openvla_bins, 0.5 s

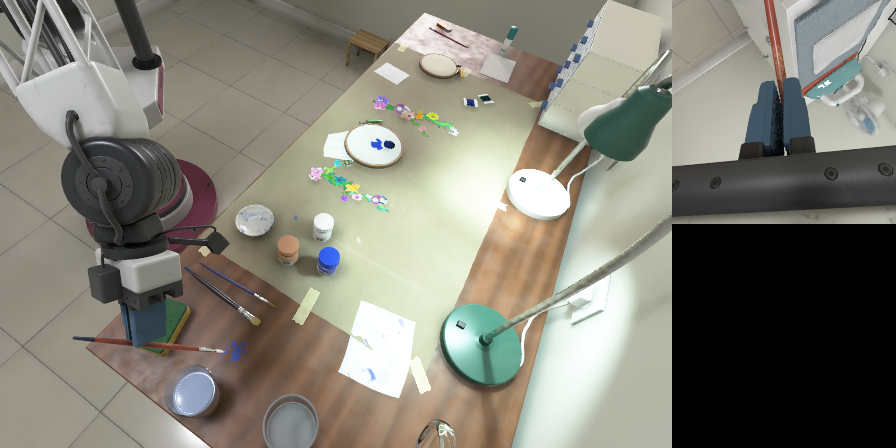R -237 132 448, -1 97 23, 82 14 -56, 5. Camera 701, 9 -55 -83

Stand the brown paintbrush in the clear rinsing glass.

95 165 118 126 125 130 0
